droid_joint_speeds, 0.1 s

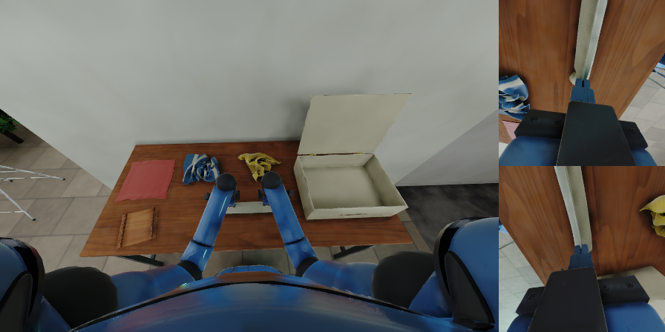R joints -19 3 108 -2 -106 -72, 447 -99 116, 9 0 -100, 100 0 9, 2. L joints -23 4 106 -2 -106 -68, 446 70 117, 9 0 -100, -100 0 -9, 2. Torso joints 756. Base. Camera 104 -3 874, 60 -2 -80, -4 -100 0

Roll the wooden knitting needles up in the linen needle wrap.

[0.14, 0.45, -0.67, 0.14, -0.13, -0.10, 0.95, 0.18, 0.44, -0.66, 0.18, -0.11, -0.13, 0.95, 0.000, 0.000, 0.000, 0.00]
